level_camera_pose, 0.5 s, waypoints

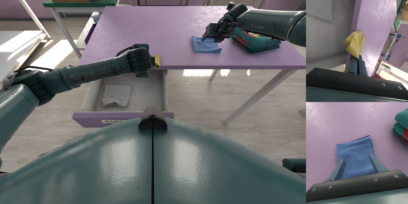R 305 375 636, 4 77 64, 100 -1 -5, 72. L -39 364 444, -1 64 77, 2 -77 64, 2. Base. Head 0 57. Camera 1249, 0 84 54, 100 0 0
R576594409504577564600499495072 L490591361499564577502423564002 B500500500 E500500

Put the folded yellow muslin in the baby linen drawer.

L491579352500576565502435576000
